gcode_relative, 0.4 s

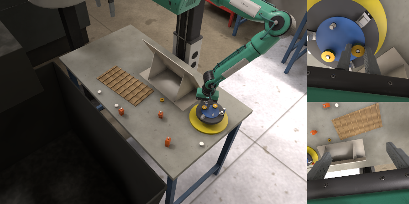R 501 5 1400, 0 0 -100, 0 -100 0, 110. L 270 516 954, 0 0 -100, 60 -80 0, 25. Base. Camera 1043 1001 2023, -42 -50 -76, -76 65 -1

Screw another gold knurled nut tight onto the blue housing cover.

T2 G91 G1 X0.0 Y0.0 Z0.0 A-0.2 B0.1 C-43.6 S0.0
